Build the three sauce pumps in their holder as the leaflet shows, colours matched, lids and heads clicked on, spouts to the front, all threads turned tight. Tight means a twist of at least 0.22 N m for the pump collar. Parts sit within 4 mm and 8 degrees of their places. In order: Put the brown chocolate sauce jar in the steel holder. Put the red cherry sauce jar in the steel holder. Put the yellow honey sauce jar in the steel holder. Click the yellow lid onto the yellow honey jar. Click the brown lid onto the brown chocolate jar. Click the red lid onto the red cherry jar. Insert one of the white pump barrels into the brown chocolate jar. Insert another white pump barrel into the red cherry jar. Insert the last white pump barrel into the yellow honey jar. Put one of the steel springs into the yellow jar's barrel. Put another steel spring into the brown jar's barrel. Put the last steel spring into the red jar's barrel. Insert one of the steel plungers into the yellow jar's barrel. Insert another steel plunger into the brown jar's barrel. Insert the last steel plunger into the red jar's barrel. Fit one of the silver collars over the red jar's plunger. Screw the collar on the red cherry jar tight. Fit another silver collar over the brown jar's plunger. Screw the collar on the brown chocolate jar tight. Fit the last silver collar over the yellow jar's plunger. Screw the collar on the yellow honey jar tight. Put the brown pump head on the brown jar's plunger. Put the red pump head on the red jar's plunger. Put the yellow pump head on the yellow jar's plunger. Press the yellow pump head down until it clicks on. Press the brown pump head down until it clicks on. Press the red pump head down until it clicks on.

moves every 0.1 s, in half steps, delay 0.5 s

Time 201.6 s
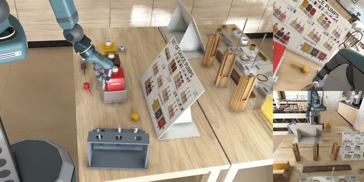C540 R482683489500600499598500481003t515533624i516558626m507544563e419550498

R497476623503470500500
R495478622502470499500
R495480622502470499500
R497482623501472502500
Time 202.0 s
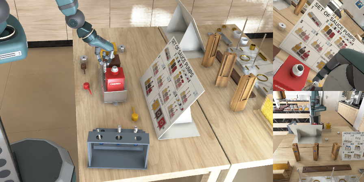C540 R481677512500600499600500502003t515533624i516558626m507544563e413546507

R497486623501472502500
R495492622503474500500
R494500620502476499500
R493512613502478499500
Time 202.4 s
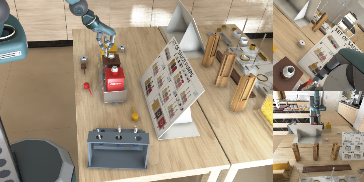C540 R480672534500600499597500523003t515533624i516558626m507544563e408545514

R495526588500482500500
R496534558500490500500
R498526528
hold
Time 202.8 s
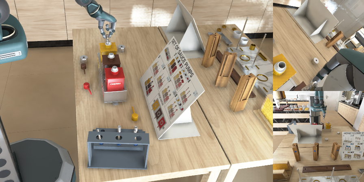C540 R480669558500600499591500542003t515533624i516558626m507544563e408545521

R497502503502500499500
R497500503
hold
hold
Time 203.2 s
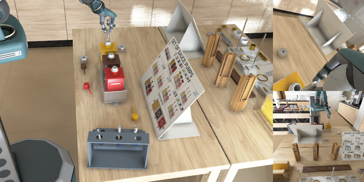C540 R479674575500600499585500553003t515533624i516558626m507544563e413550530

hold
R503510500503502500500
R504520502504506502500
R504522502
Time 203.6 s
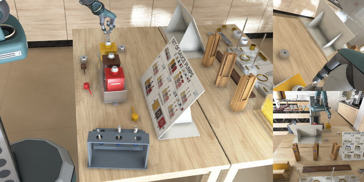C540 R479675576501600500585499553003t515533624i516558626m507544563e413550531

R503520500i502492497m500501499
R500526500
R500534500
R500538500
R500534500
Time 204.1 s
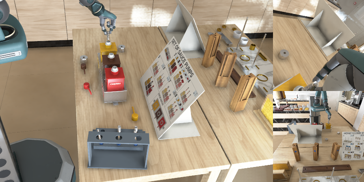C540 R479677576500600502586499551003t515533624i516558626m507544563e415552532

R499520498
hold
hold
hold
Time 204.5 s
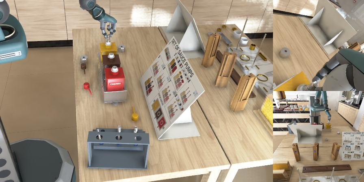C540 R480682577500600502586499551004t515532624i517557625m507545562e419555534

Rt501504499i500496499
R501498502t501500500i500499500
Rt500498500i500502500
R500498500t500496500i500504500
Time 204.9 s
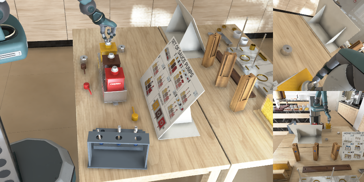C540 R480687577500600502586499551004t515532624i517557625m507545562e421557536

Rt500493500i500509500m500500502
Rt500495500i499508500m500497504
Rt500498500i499505500m500498508
Rm499499507
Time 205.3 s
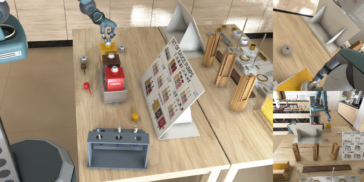C540 R480687577500600502586499551005t516531625i516558626m507545562e421557536

Rm499500506
R503484497m500500502
R506466492500502500500t500499500i500501500m500500502
R521466472500508500500m500501502
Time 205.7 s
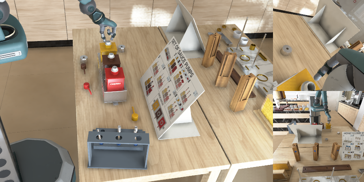C540 R480687577500600502586499551014t515526625i516567626m507543565e421557535

R540478448500516500500
R559494427500520500500
R567504415500522500500
R569514408500524500500
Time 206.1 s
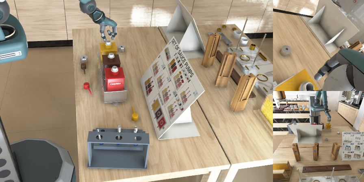C540 R480685576500600502586499551014t515526625i516568626m506543572e421556535

R569518408500522500500
R570520407499522498500
R569522405499522498500
R561522402499522498500
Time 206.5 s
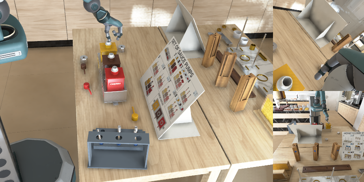C540 R491681563500600502592499539016t515525625i516569626m506543574e422555528

R556522398497522500500
R546524393497522500500
R536524391499522498500
R525524390499522498500
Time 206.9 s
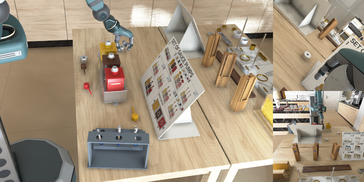C540 R503685548500600502597499525016t515525625i516569626m506543574e428558523

R517524386498522501500
R506524386498522501500
R494524385499522498500
R484522385499522498500
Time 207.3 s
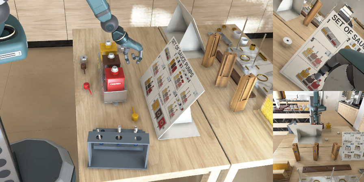C540 R513689527500600501599500510016t515525625i516569626m506543574e436563515

R476522387497522500500
R470524390498522501500
R465524391498522501500
R464524392498522501500
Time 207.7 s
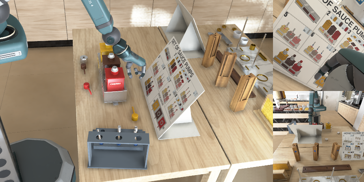C540 R516695502500600501600500493016t515525625i516569626m506543574e440568503

R464526392497522500500
R464532395499522498500
R466536401500520500500
R471538419498516501500
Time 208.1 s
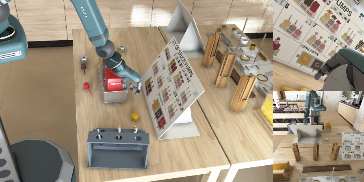C540 R511699483500600501598500479016t515525625i516569626m506543574e440569495

R479538444498510501500
R488526471
R495512488500502500500
hold
